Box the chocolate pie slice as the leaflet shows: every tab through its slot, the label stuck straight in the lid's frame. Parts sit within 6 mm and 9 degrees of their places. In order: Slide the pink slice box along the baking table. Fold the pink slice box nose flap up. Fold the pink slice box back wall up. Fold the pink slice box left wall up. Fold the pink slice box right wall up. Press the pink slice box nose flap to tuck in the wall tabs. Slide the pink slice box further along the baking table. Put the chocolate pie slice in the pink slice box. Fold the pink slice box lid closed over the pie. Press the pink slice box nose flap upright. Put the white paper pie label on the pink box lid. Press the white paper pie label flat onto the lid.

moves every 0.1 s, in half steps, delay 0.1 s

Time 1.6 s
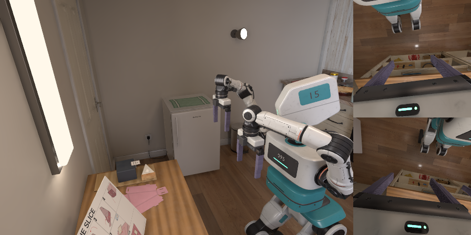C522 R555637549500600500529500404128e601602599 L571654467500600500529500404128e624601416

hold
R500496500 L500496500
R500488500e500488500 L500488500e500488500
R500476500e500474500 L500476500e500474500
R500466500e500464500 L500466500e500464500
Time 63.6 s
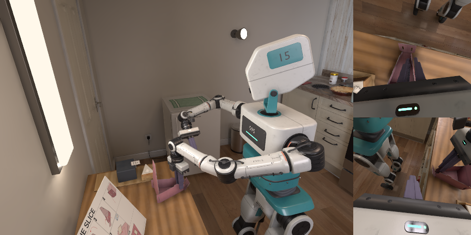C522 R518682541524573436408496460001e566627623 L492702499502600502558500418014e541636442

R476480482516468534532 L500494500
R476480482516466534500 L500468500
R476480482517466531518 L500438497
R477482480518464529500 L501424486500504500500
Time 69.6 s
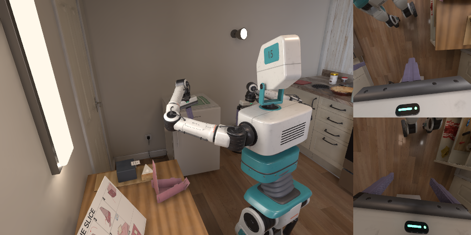C522 R612668613492600498403491479128e687630607 L516645580521598505406521475000e487607509

L497502503 B527500500
R498502504500500500500 B537500500
B545500500
R499502501 B552500500
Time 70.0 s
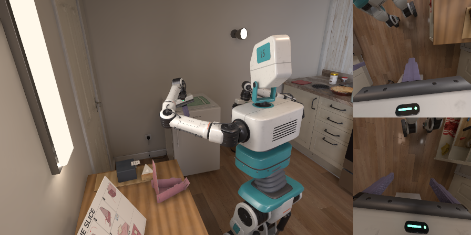C522 R605667624491600499403491479128e681630616 L509645591521598506406521475000e482607517

B558500500
B563500500
B566500500
B567500500
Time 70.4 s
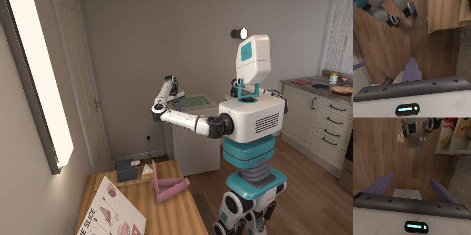C522 R592668647491600499403491479128e669630638 L496645614521598506406521474000e469607539

B566500500
B564500501
B561500501
B556500500
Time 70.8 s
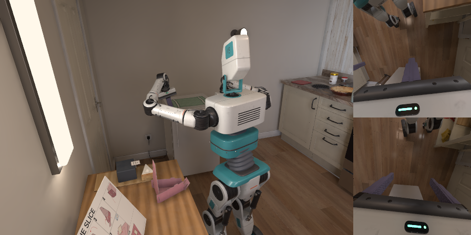C522 R578668672492600499403491479128e654630664 L481645639521598505406521474000e455607564

B549500500
L501498499 B542500500
B533500500
B523500500
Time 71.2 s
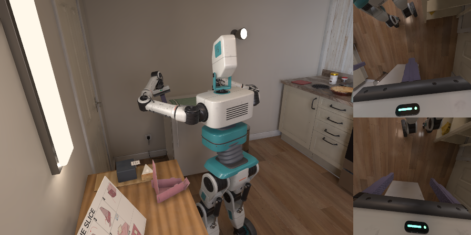C522 R567668691492600498403491479128e643630683 L471646658521598505406521474000e444607584

B513500500
B504500501
B500500505
B499500511
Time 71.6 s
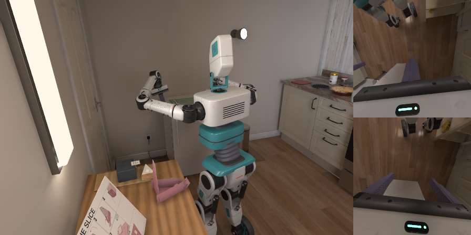C522 R565668695492600498403491479128e640630689 L468645661521598505406521474000e441607590

B500500518
B500500525
L499500499 B501500531
R499500499 B501500537
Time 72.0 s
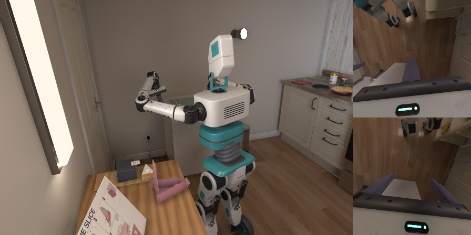C522 R558668694492600498404491473128e634630692 L463645655520598507408521468000e440607583

B500500543
B500500548
B500500553
L499500499 B500500559
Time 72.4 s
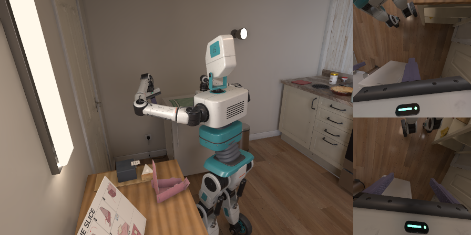C522 R541668691492600497409491460128e618630700 L454645640519598510413521456000e440607566

R499500501500498500500 B500500564
B500500568
R499500499 B500500571
B500500574
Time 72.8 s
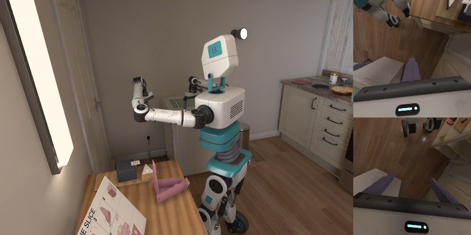C522 R519668684493600495419491442128e593630707 L443645615517598513423521440000e444607542

B500500577
B500500580
B500500582
B500500583
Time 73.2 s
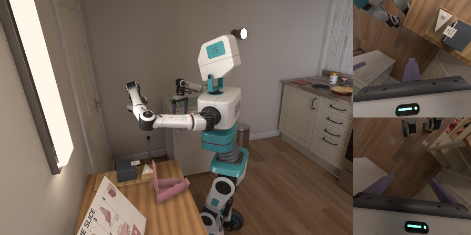C522 R494668669494600494435491424128e562630709 L437645584513598517440522423000e456607513

B500500583
B500500584
B500500584
B500500583
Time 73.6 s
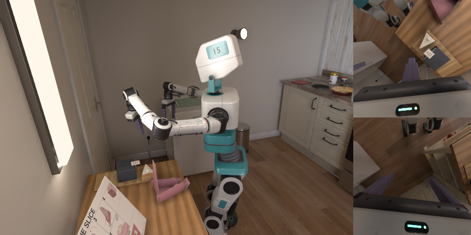C522 R473668647496600492457492410128e528630703 L439645551509598520461522410000e475607487

B500500581
B500500580
B500500577
B500500574
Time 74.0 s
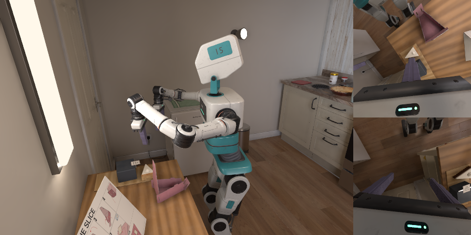C522 R458668621498600492480492402128e497630689 L449645519503598521485522404000e500607466

B500500571
B500500568
B500500563
B500500558
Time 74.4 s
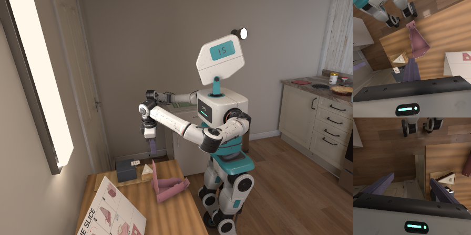C522 R451668596500600492501492400128e474630670 L464645495499598522506522403000e526607454

B500500554
B500500549
B500500543
L499500501 B500500536
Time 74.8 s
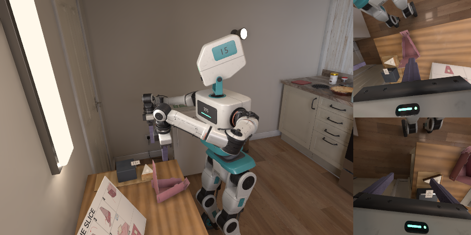C522 R449668579501600492516492402128e460630653 L476645481496598521520522404000e547607449

R500500503 B500500530
B500500524
B500500518
R499500501500502500500 L499500501 B500500512
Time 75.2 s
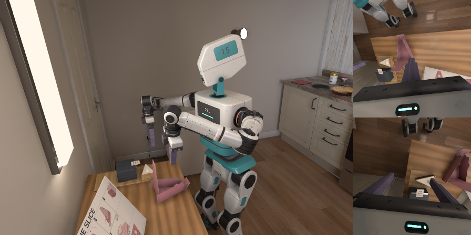C522 R450668568502600492525492404128e453630643 L486645473494598521529522407000e559607447

hold
hold
hold
hold
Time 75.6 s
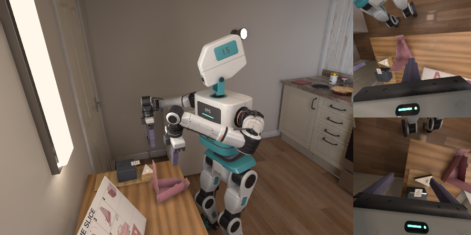C522 R450668566502600492526492404128e451630640 L488645471493598520531521407000e561607447

hold
R488510460e490484474 L459520496
R476520422e482474441 L420538494
R470526406e483484424 L404548491
R473530412e489500421 L404548491
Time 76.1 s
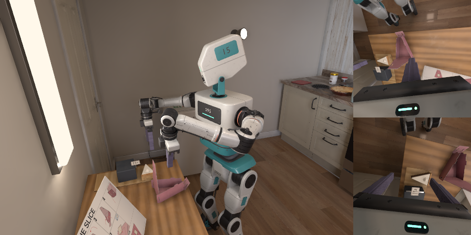C522 R448669560502600492526491404128e449627634 L482648471493598521530522407000e554608450

R480542432e496512445 L404546491
R484556452499502501500 L410542492
R490564474 L444526497
R498564489 L479512497
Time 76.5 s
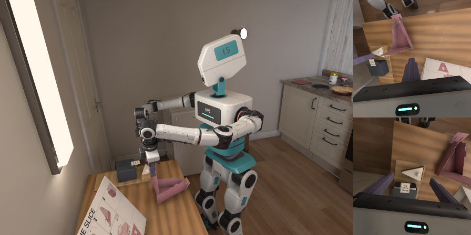C522 R443677544502600492526492404128e448629621 L462658469494598521531522407000e536609464

R502560496
R501556499
R499536501 L500500500
R499512501
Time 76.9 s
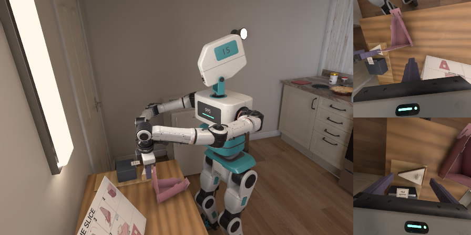C522 R442693541502600492525492404128e449634621 L457660468494598520531521407000e534609466

hold
hold
L500500500500502500500
hold
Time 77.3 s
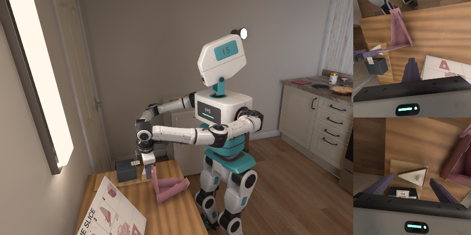C522 R442694541502600492525492404128e449635621 L457660468493598520530521407000e534609466

hold
R500518500
R500536497
R500544497
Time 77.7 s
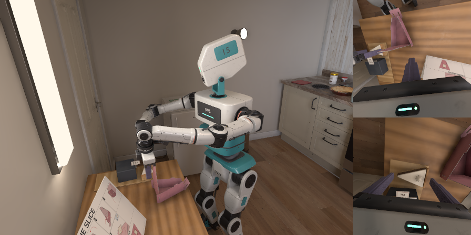C522 R442697541502600492525492404128e450636621 L457660468494598520530521407000e534609466

R500540500
R500526500
hold
hold
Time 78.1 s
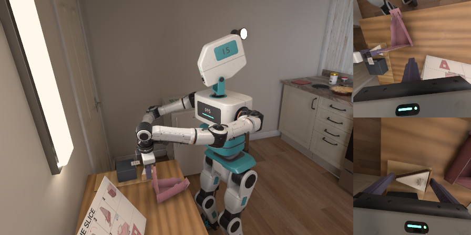C522 R442704541502600492525492404128e450639621 L457660468494598520530521407000e534609466

R500498500500498500497
hold
R500500500
R500500500500502500497
hold
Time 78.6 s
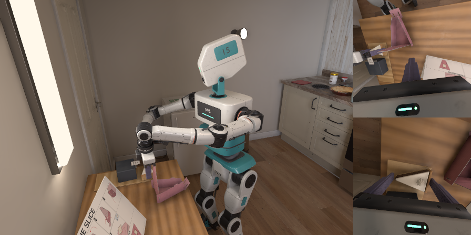C522 R442704541502600492526492404125e450639621 L457660468494598520530521407000e534609466

R500500500500500500497
hold
R500500500500500500497
hold
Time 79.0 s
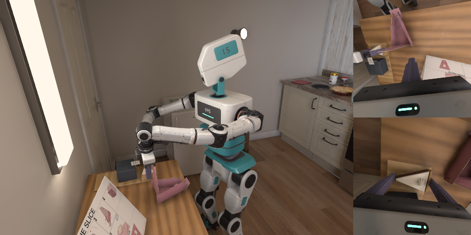C522 R442704541502600492526492404119e450639621 L457660468494598520530521407000e534609466

R500500500500500500497
hold
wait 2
R500500500500500500497
hold
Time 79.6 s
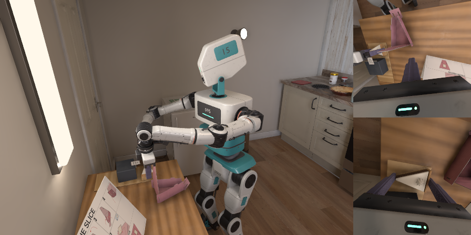C522 R442704541502600492526492404114e450639621 L457660468494598520530521407000e534609466

hold
hold
R500500500500500500497
hold
hold
hold
R500500500500500500497
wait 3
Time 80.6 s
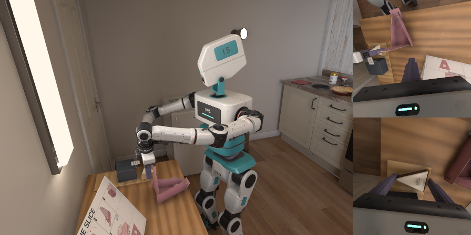C522 R442704541502600492526492404108e450639621 L457660468494598520530521407000e534609466

R500500500500500500497
hold
hold
hold
R500500500500500500497
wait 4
R500500500500500500497
hold
hold
hold
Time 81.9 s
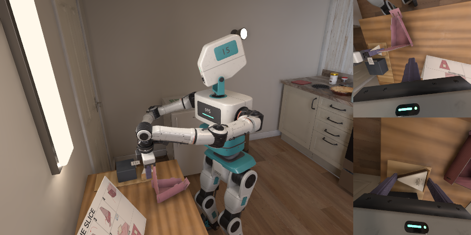C522 R442704541502600492526492404103e450639621 L457660468494598520530521407000e534609466

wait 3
R500500500500500500497
R500500500500500500496
R500500500500500500508
hold
hold
R500472500500500500508
R500442500
R500416500
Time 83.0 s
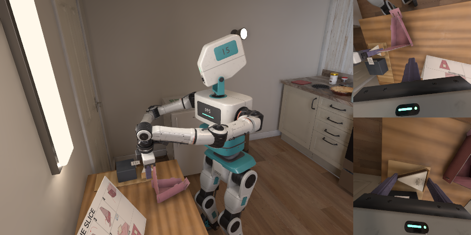C522 R442700541502600492526491404101e450638621 L457660468494598520530521407000e534609466

R501404499
R505404493500506500500
R512418487500514500500
R520452477500524500500
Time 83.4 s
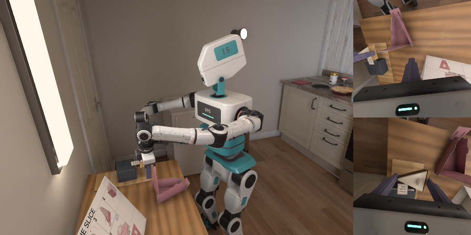C522 R443680540501600492522492403101e448630619 L457660468494598520530521407000e534609466

R527484470500532500500
R529500466500536500500
R529502466499536499500
R529502466499536499500
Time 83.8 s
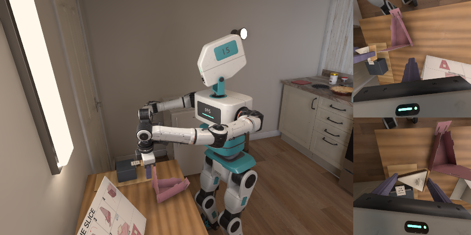C522 R448676534499600492502492400101e448627613 L457660468494598520530521407000e534609466

R529502466499536499508
R527502468500536500500
R527500468499534501500
R529500466499534501500
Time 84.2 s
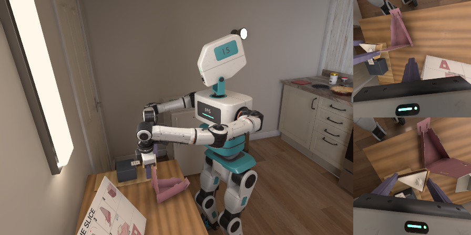C522 R454677527498600492474492404101e449628605 L457660468494598520530521407000e534609466

R529502466499536499500
R529502466499536499500e510492459
R529502466500536500500e509484462
R529500466499536501500e511484461
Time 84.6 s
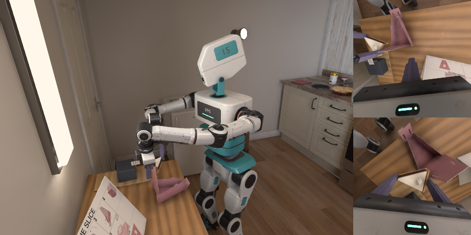C522 R461677519495600493447491416100e451628597 L457660468494598520530521407000e534609466

R529502466499536501500
R529502466499536499500
R527502468499534499500
R527504468499534501500
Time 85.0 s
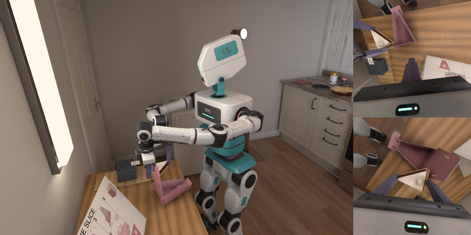C522 R468678512494600494426492434100e454626588 L457660468494598520530521407000e534610466

R527504468499536501500
R529502466500536500500
R526506466500534500500
R522526470499530501500
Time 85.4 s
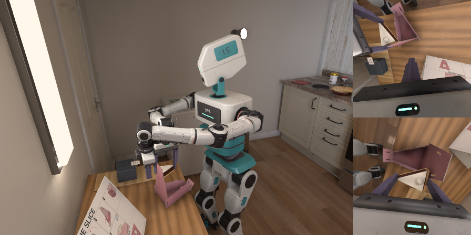C522 R474679504492600497411491456100e459626579 L457660468494598520530521407000e534610466

R516544475497524500500
R508532488499514499500
R502510496
hold
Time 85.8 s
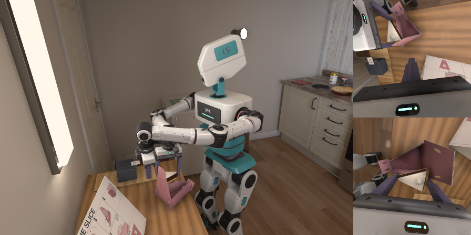C522 R477685500492600497405491470100e463629574 L457660468494598520530521407000e534610466

hold
R500500500501500501500
hold
hold
R501498501
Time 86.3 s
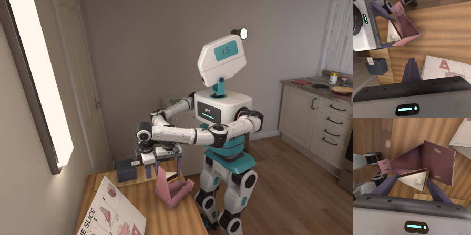C522 R477685500491600498405491470100e463629574 L457660468494598520530521407000e534610466

hold
R503498500500498500500 L503500497500498500500
R516498500500488500500 L524500482500488500500
R530500498500476500500 L547500466500478500500
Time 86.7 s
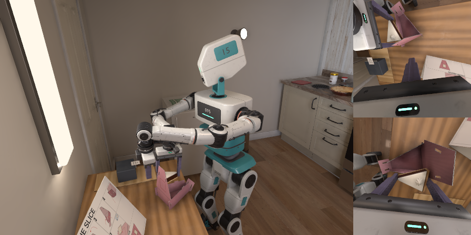C522 R477685500491600497405491470100e463629574 L457660468494598520530521407000e534610466

R535500485500470500500 L558500457501474501500
R531500472500470500500 L558500457501474501500
R525500465500474500500 L556500458501474499500
R521502463500480500500 L552500462501476499500
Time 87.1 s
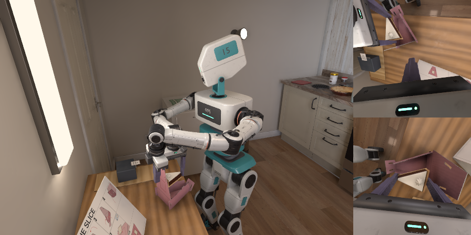C522 R483685497492600496413491451100e465628571 L468660460489598519547522414000e548612453

R513502475 L533500476501484499500
R503500492
hold
hold
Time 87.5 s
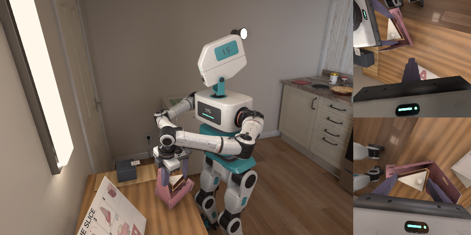C522 R487686492492600495418491443100e469627566 L476660454487598518557522421000e557613448

hold
hold
R495524497500498500500
R489550494
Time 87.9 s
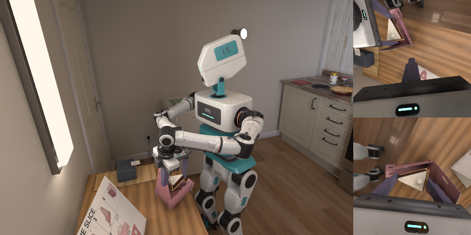C522 R486686492493600495418491443100e469627567 L475660454488598518557522421000e556613449

R490556495
R497550497
R499542499 L501500501
R500538500
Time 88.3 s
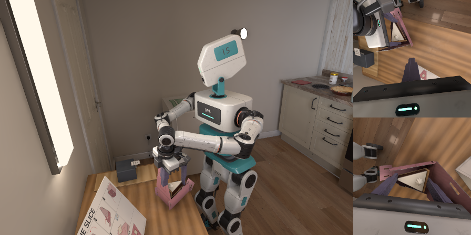C522 R485697491493600495418491443100e470632567 L475660454488598518557522421000e556613449

R500534500
R500532500500500500510
R500520500500500500507
hold
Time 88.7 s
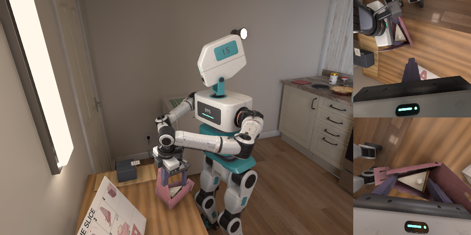C522 R485705491493600495419491443100e471636567 L475660455488598518557522421000e556613449

hold
hold
hold
hold
